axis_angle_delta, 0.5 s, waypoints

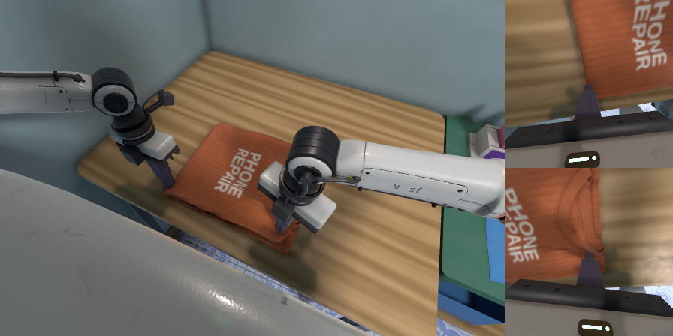R 348 53 819, 0 6 -100, -30 -95 -6, 0. L 338 348 823, -1 -7 -100, -5 -100 7, 0. Base. Head 24 54. Camera 136 30 1322, 53 24 -81, 41 -91 0

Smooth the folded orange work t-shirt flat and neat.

right position: 0.0 -0.2 0.0; rotation: -0.97 0.24 -0.08 0.5
left position: 0.1 0.1 0.6; rotation: 0.84 0.34 -0.43 0.2
base: 0.0 0.0 0.0
